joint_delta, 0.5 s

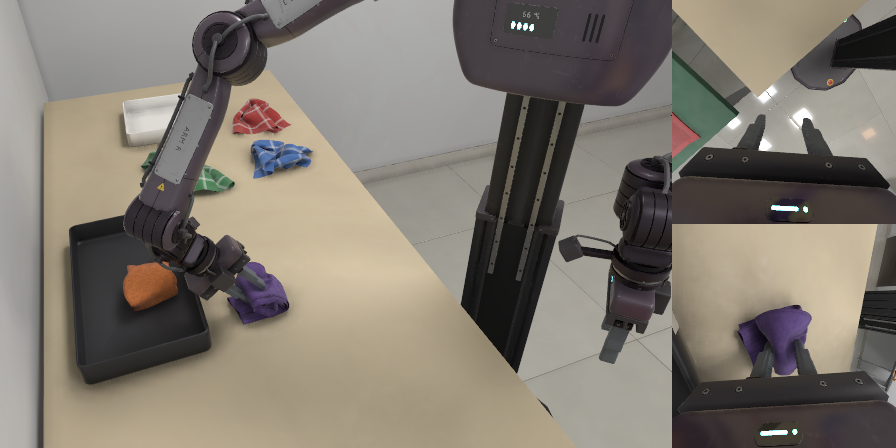R joints 47 51 -104 44 -67 36 33, 257 -434 46, -44 42 -79, -58 54 61, 28. L joints -26 22 -29 128 41 -96 84, 270 168 181, 0 1 -100, -100 0 0, 52. Torso joints 940. Base. Camera 942 28 803, -74 -31 -60, -39 92 0

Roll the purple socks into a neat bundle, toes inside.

R502523516534507473514500 B500500500
